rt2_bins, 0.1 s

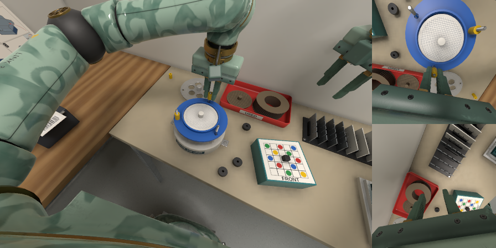R 584 -257 167, 1 1 -100, -84 -54 -1, 42. L 519 42 116, 1 0 -100, 17 99 0, 13. Base. Head 17 56. Camera 205 21 407, 54 17 -83, 30 -95 0

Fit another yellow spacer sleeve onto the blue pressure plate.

0 128 128 128 128 128 128 158 128 128 128 128 128 128 241 128 128 128 128 128
